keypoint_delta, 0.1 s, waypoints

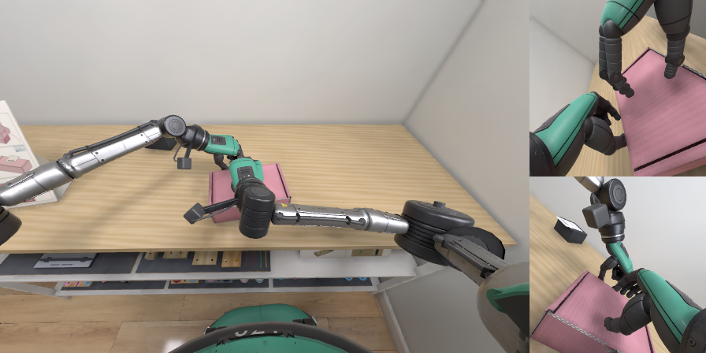R -67 377 317, -10 90 42, -20 -43 88, 53, tips 15 12 125, 21 79 125, 4 81 125, -12 81 122, -28 84 109. L -97 414 413, 11 98 17, -96 15 -23, 17, tips 15 -25 124, 15 -69 126, 6 -43 74, -10 -40 66, -22 -39 60. Base. Head -4 43. Camera 485, 0 74 67, 100 -1 0

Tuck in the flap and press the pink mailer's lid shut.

R500501502502502488499503498t500500499i500501500m500499500r500500500l500499500 L500499500504500502495502499t501499500i500500500m500500499r500500500l501500500 B500500500 E505499
